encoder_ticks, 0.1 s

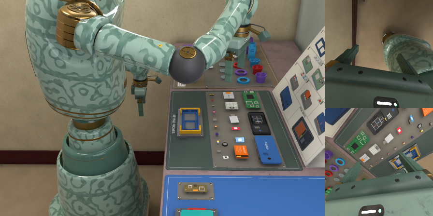R joints 85 24 -64 91 131 -141 -38, 529 -119 954, -2 0 -100, -44 -90 1, 110. L joints -31 12 4 113 37 -85 26, 169 309 570, -1 -1 -100, 1 -100 1, 110. Torso joints 266. Base. Camera 366 -1147 1433, -6 86 -51, 100 5 -4
3014,2322,1316,3079,3533,447,1612,110,1698,2185,2094,3329,2474,1077,2348,110,266,0,0,2048

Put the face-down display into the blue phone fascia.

2987,2307,1339,3063,3502,437,1430,110,1698,2185,2093,3327,2473,1078,2348,110,267,0,0,2048
